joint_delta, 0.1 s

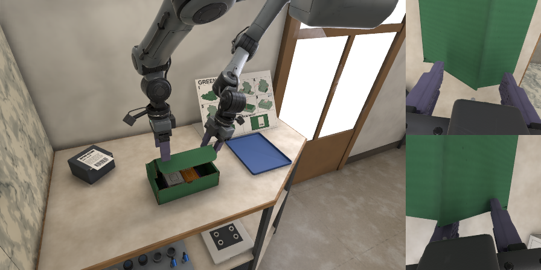R joints 29 5 -83 82 -36 -73 70, 328 98 921, 34 4 -94, 70 -68 23, 43. L joints 81 28 -122 84 -57 -4 -7, 474 213 991, -3 5 -100, -44 90 6, 75. Torso joints 666. Base. Camera 308 797 1449, 5 -83 -56, -100 -8 3

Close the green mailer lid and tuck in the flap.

R500500499493502508499499 L494454491512442493602500 T502 B500500500
